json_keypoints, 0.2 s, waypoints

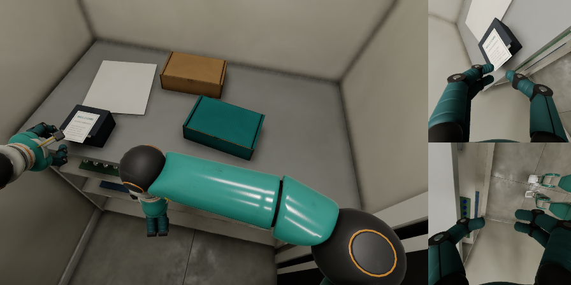R 460 -44 117, 4 1 -100, -99 -10 -4, 46, tips 0 -32 129, 12 31 130, -12 31 131. L 612 249 151, 70 14 -70, -56 -51 -66, 20, tips 0 19 145, 12 -18 147, -12 -17 147. Base. Camera 298 -136 667, 55 -5 -83, 2 -100 7
{"right": {"points": [455.5, -44.9, 237.0, 492.5, -40.7, 118.3, 427.2, -46.9, 115.9], "thumb": [0.0, -31.8, 129.4], "index": [11.5, 31.1, 130.4], "middle": [-11.5, 30.9, 130.7]}, "left": {"points": [528.2, 232.6, 235.3, 601.4, 239.2, 138.4, 623.4, 259.3, 164.5], "thumb": [0.0, 19.2, 145.1], "index": [11.5, -17.7, 146.6], "middle": [-11.5, -17.5, 146.8]}, "base": [0.0, 0.0, 0.000]}

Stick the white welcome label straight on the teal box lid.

{"right": {"points": [455.6, -44.9, 237.0, 492.7, -40.6, 118.3, 427.0, -46.9, 115.9], "thumb": [0.0, -32.2, 129.8], "index": [11.5, 31.3, 130.4], "middle": [-11.5, 31.2, 130.8]}, "left": {"points": [533.3, 241.1, 221.1, 612.4, 249.1, 129.0, 636.5, 259.7, 159.4], "thumb": [0.0, 19.4, 145.2], "index": [11.5, -18.0, 146.7], "middle": [-11.5, -17.8, 146.9]}, "base": [0.2, 0.1, 0.000]}
